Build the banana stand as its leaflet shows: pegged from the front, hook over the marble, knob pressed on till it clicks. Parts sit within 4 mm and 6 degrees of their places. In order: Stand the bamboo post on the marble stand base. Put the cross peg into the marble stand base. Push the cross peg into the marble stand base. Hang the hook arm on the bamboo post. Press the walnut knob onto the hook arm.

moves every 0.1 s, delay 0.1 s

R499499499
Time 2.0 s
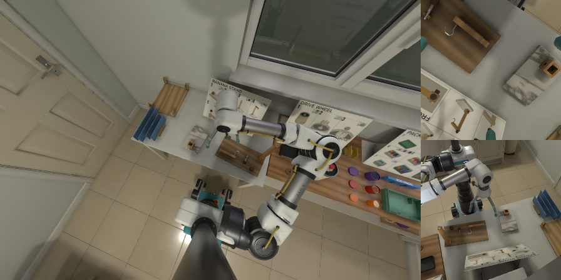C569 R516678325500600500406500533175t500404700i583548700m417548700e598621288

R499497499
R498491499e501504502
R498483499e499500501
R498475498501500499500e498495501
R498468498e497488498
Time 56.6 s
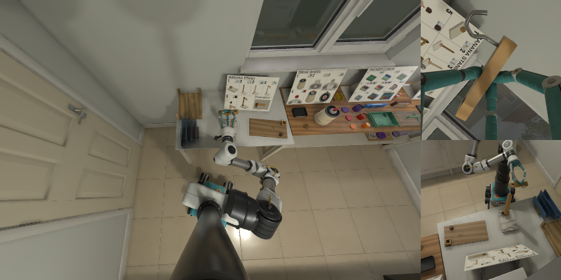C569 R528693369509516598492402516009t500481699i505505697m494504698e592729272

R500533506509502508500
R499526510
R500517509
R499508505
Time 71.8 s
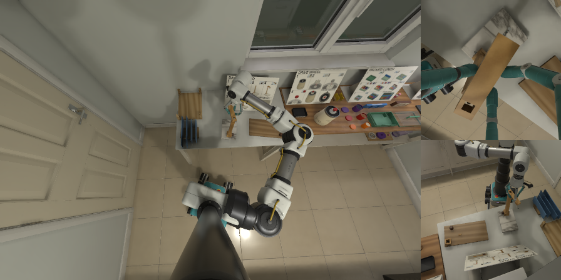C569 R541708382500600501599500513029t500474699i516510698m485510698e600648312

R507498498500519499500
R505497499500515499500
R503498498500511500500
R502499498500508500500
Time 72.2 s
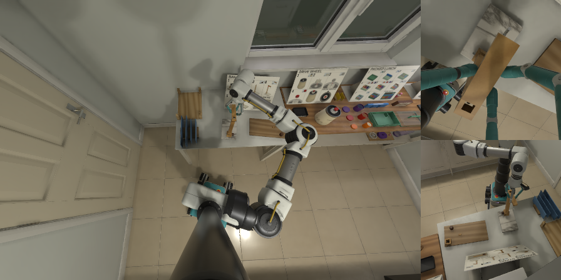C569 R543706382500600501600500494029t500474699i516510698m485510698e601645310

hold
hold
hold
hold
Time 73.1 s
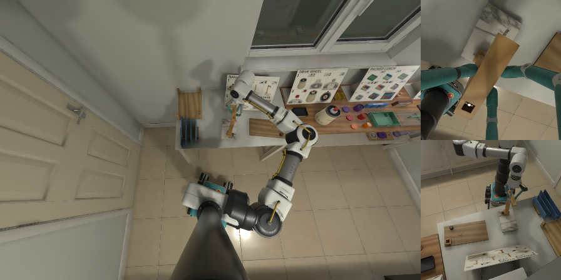C569 R543708381499600501599501489029t500474699i516510698m485510698e601646310

R499508499
R498508499
R498507500
R498505499
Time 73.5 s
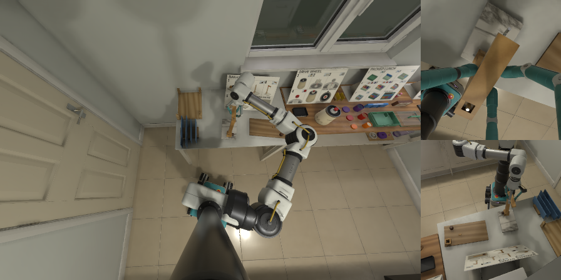C569 R543711381499600501599501489029t500474699i516510698m485510698e602648310

hold
hold
hold
Rt500510497i500494499m499495500
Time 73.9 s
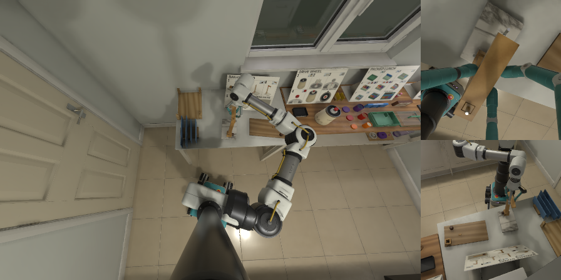C569 R543712381499600501599501489029t500474699i517510698m485510698e602648310

Rt500503499i500498500m500498500
Rt500499500i501500500m499500500
Rt500499500i502501500m499500500
R499499500t500499500i502501500m498501500
Rt500498500i503501500m497501500
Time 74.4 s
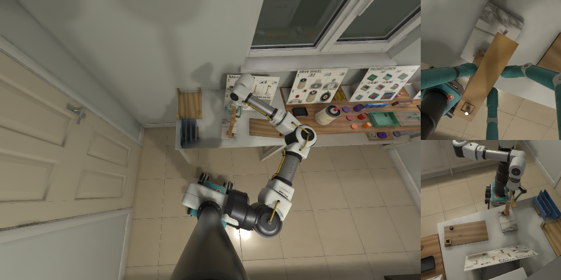C569 R543712381499600501599501489033t500472699i518511698m485511698e602648310

Rt500495500i507503500m492504500
Rt500493500i509505501m489504501
Rt500496500m491504501
Rt500499500i504502501m494502501
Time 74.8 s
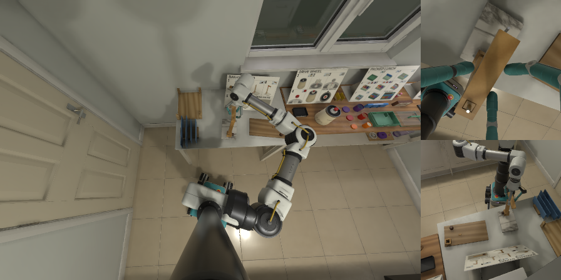C569 R543712381499600501599501489051t500465699i527516699m474516699e602648310

R498497499t500501500
R498488499i501500500
R499477499
R499465499
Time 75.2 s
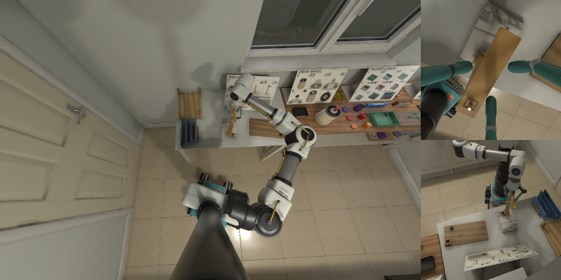C569 R543710381499600501599501489053t500466699i528516700m472517699e601647310

R499459498i501500500
R499463498
R499472499
R499483499
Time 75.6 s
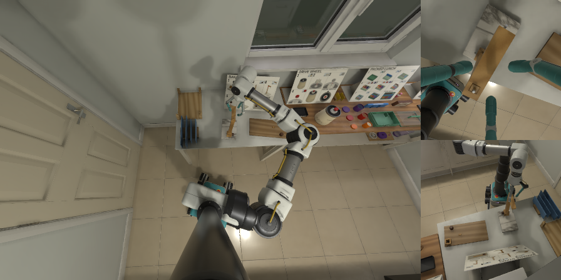C569 R544699381499600501599501489054t500466699i529516700m472517699e601642310

hold
hold
hold
hold
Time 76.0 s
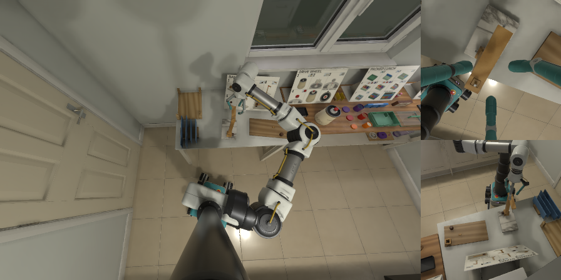C569 R544696381499600501599501489054t500466699i529516700m472517699e600641310

R508499502500497500500t500502500i498499500m501499500
R519499504499495500500t500506499i492496498m507496499
R537502506498493500500t500501500i498499500m501499500e512501493
R551505506498493500500t500500501i501501500e518502489
R561510504499494499500t500498501
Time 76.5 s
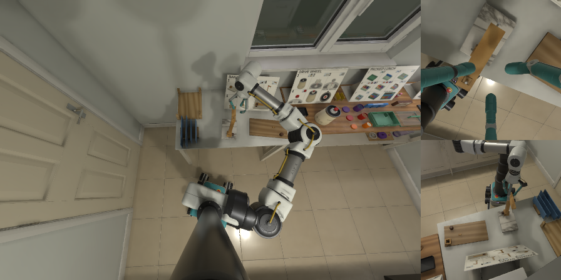C569 R554697383499600499600501496048t500469700i526515699m474515699e604641308

R566514502499496499500m499501501
R567517499500496499500
R566520498500497499500
R565522496500497499500
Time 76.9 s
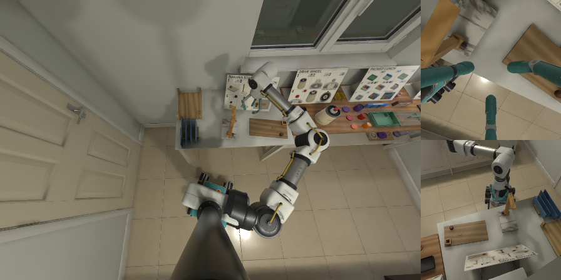C569 R573701383500600498600500500050t500468700i527516699m473516700e613645301

R564525495e524511478
R563527493500498499500e523512478
R562528493
R561531491501499499500
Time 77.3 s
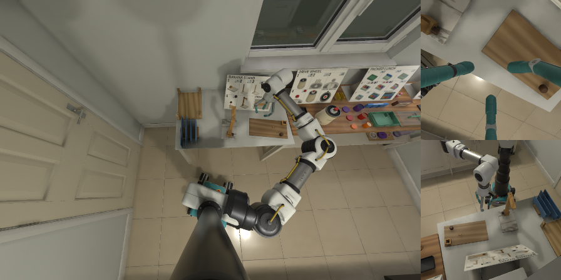C569 R594710382500600498600500503050t500468700i527516699m473516700e620649295

R560533491501499499500
R559534490501499499500
R558535489501499499500
R557537489501499499500e512515484
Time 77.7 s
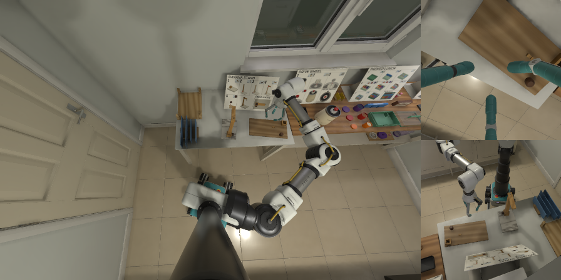C569 R614721380501600499600499504050t500468700i527516699m473516700e626655288

R556539488501499499500
R555540488
R553542487
R550545487501499500500
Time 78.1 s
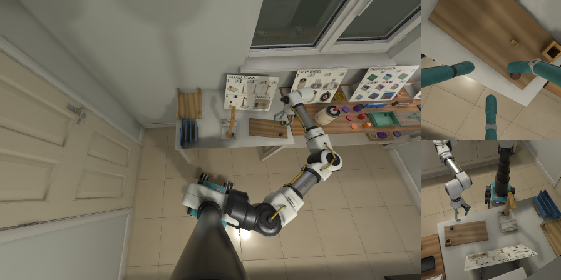C569 R633735376501600500600499505050t500468700i527516699m473516700e629660284

R548547487
R541548488
R533546491e494519504
R521538494
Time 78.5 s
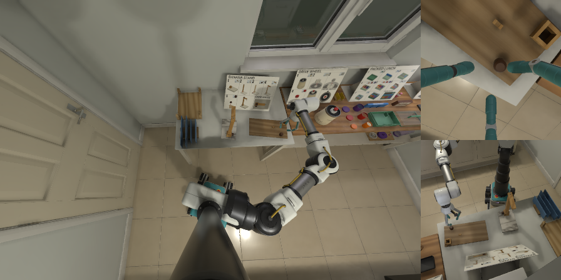C569 R649752372500600500600500506050t500468700i527516699m473516700e628667283

R512527496500499499500
R504514497
hold
hold
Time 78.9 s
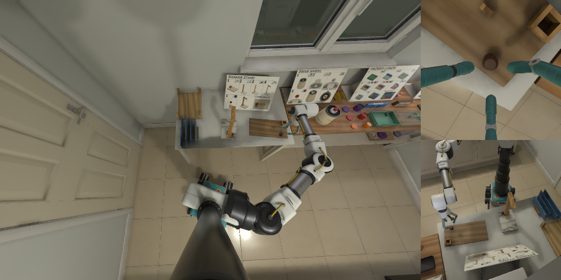C569 R653760371500600500600500506050t500468700i527516699m473516700e627670283

R499499499
hold
hold
R497509500
R497521500501500501500t500502500i498499501m502499500
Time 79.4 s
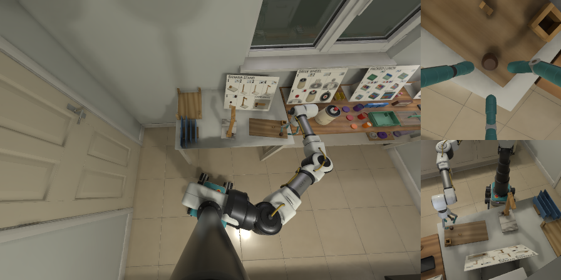C569 R653760371501600500600499507050t500468700i527516699m473516700e627670284

R497534500t500505499i496497500m505497499
R498539499t500502500i499499500m501499500
R498534499
R497525498t500499500i501501500
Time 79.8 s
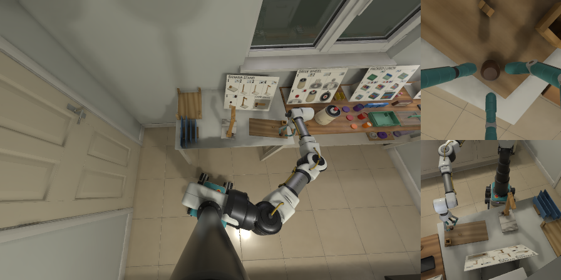C569 R652773372499600500600501507045t500471700i525514699m475514700e623676286

R498513499
R498506498
hold
Rt500503500i498499500m503498500
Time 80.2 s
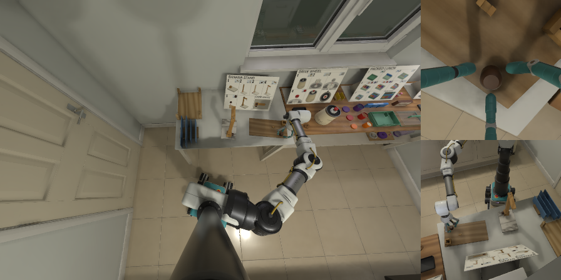C569 R652776372500600500600500507046t500471699i525515699m475515700e622678287

Rt500505500i496498500m505497500
Rt500505500i496498500
Rt500505500i496498500m505497500
Rt500505500i496497500m505497500
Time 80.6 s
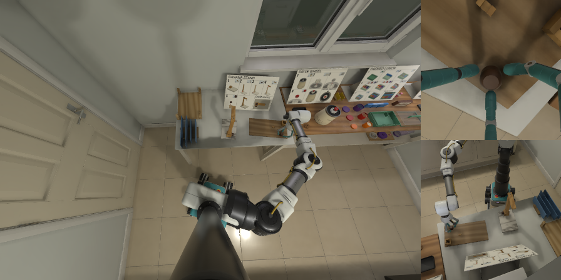C569 R652776372500600501600500507034t500477699i521512699m480511700e622678287

Rt500505500i496497500m505497500
Rt500505500i496498500m505497500
Rt500501500i499500500m501500500
Rt500505498i493496498m507496497
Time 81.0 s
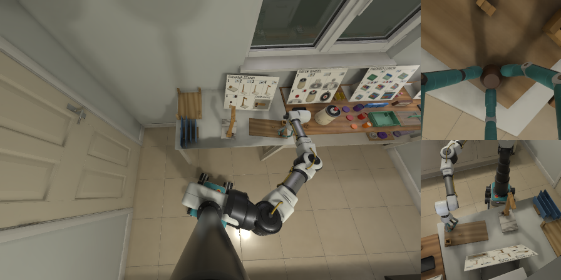C569 R652776372500600501600500507027t500481700i518511700m483510700e622678287

Rt500510496i487492495m514492494
Rt500514495i482489493m518489493
hold
hold
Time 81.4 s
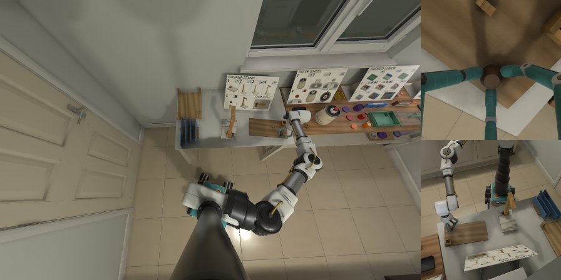C569 R652776372500600501600500507024t500482698i517510699m485509699e622678287

hold
hold
R498497499
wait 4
R498489498
R498479498
R498469498e508484497
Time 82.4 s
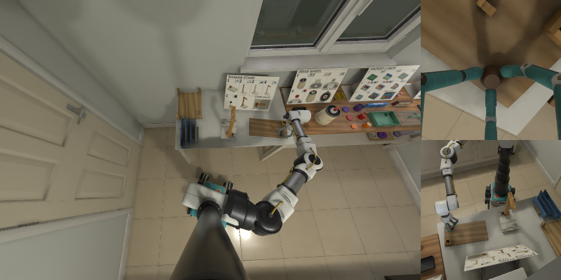C569 R652774371500600501600500507024t500482698i517510699m485509699e624677285

R498465498
R498468499
R498474499
hold
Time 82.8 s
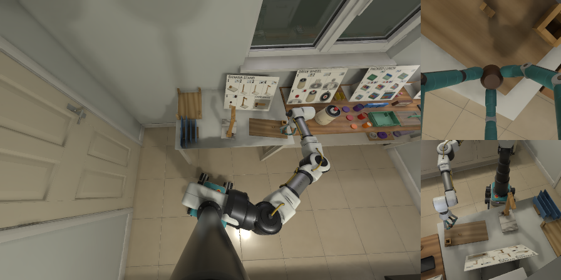C569 R652764372500600501600500507024t500482698i517510699m485509699e627672284

R499491499
hold
hold
hold
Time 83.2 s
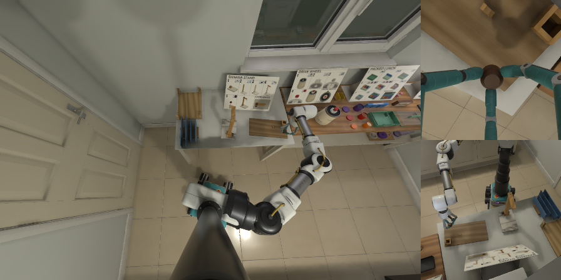C569 R652762372500600501600500507024t500482698i517510699m485509699e627671283

R494487499
R488475500501500500500
R474464503
R459460504502499499500t500511497m518491494
R445461505e506485496
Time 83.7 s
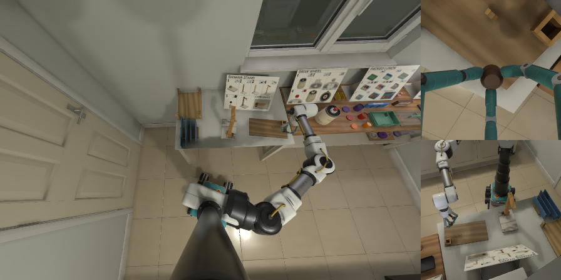C569 R646753373500600502600500507024t500482699i517510699m485509699e629668281

R438463505500499500500e502486501
R435464504e499486505
R434465503499499501500e497487507
R435464502
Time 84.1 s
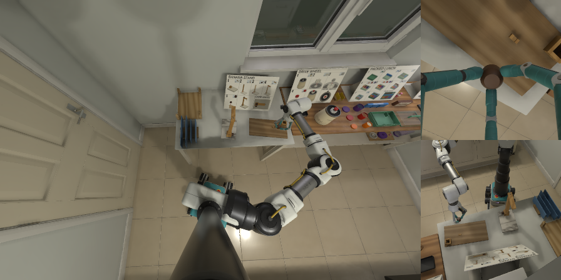C569 R628743374500600502600499508024t500482699i517510699m485509699e630662281

R435463501499499501500
R436462500
R436462500
R437461499
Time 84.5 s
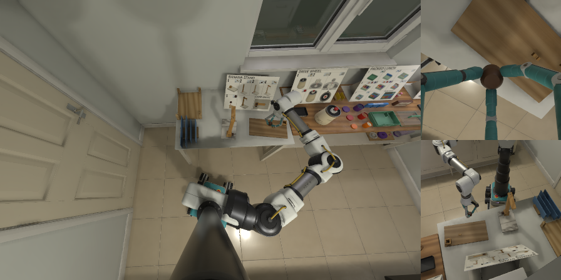C569 R605730375500600502600500509024t500482699i517510699m485509699e628658284

R437460498498499501500m517490493e486484519
R437459498e484480521
R438459498
R438459497
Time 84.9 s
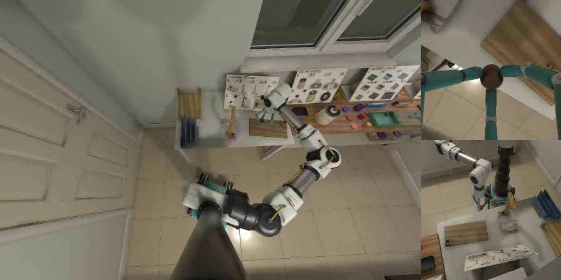C569 R587718374499600500600501509024t500482699i517510699m485509699e623652291

R438458497
R438458496
R438458496499501500500
R438459495
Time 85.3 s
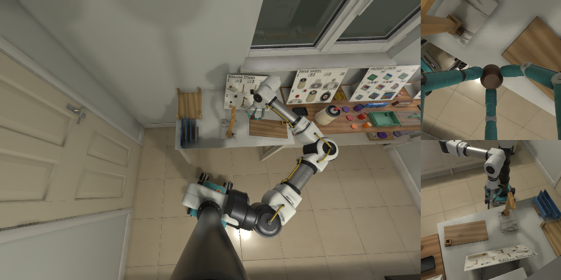C569 R567705373499600500600501509024t500482699i517510699m485509699e616646298

R438461496e471476521
R438471495500501500500e470473520
R441484494500502499500e471470516
R457504495
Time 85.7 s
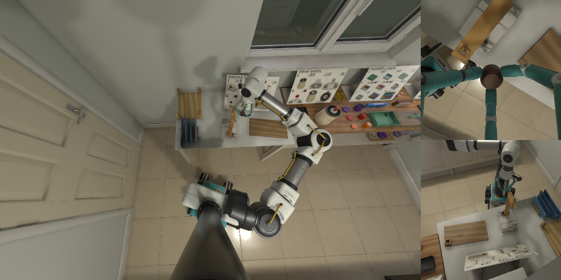C569 R548694372499600500600501508024t500482699i517510699m485509699e606637306

R476520497
R491523499500501500500
R498518499
hold
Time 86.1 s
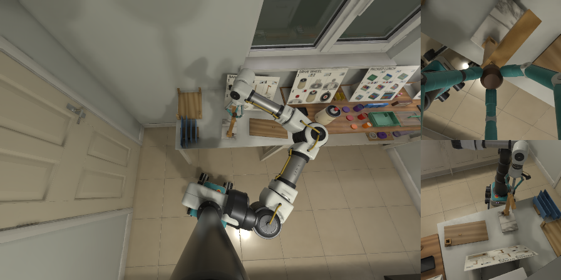C569 R540699371501600499600500507024t500482699i517510699m485509699e604637307

hold
hold
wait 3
R499500500
hold
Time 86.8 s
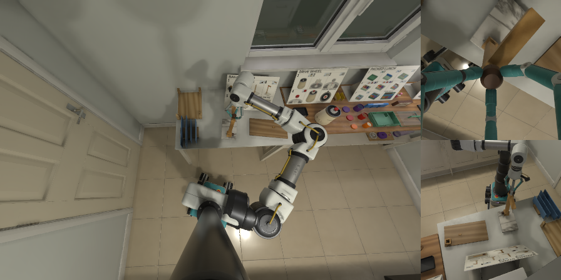C569 R540700371500600499600500506024t500482699i517510699m485509699e604638307

hold
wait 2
R498501499
R499504499
R499506498499500500500
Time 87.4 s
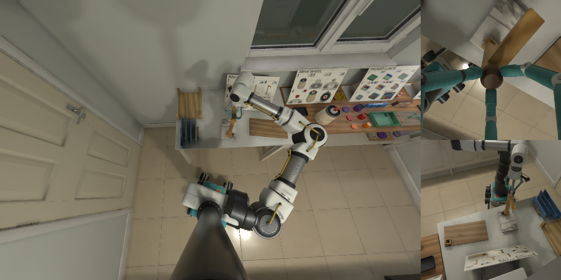C569 R540701371500600500600500506024t500482699i517510699m485509699e604639307

R499506499i482490493m516489494
R499505499
R498505499
R498504499
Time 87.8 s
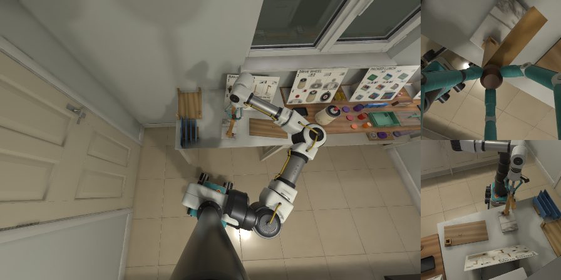C569 R540703371500600499600500506024t500482699i517510699m484508699e604640307

Rm518491493
R499501499
hold
hold
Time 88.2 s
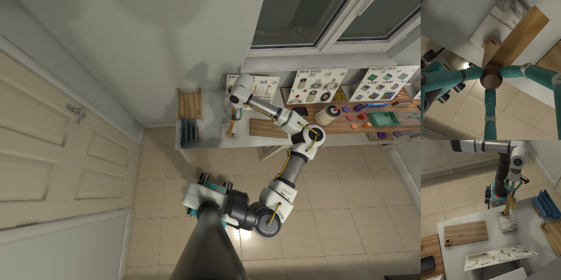C569 R540704371500600499600500506024t500482699i517510699m484508699e604640307

hold
R498499497501500500500t500516495i479487491m522488491
R498500495502500500500t500527490i465479483m536480482
R498501493t500535485i456473475m545475474
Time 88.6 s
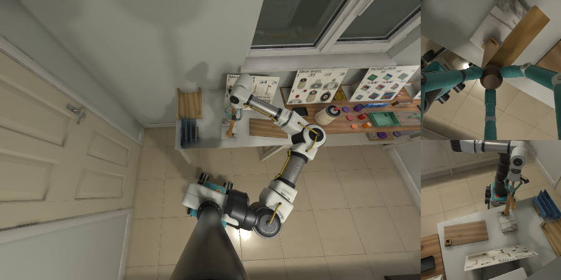C569 R540705370500600499600500506023t500482699i516510698m485508699e605640307

R498502493502500499500
R498503495i456473475m546475473
R498505497
R499506499
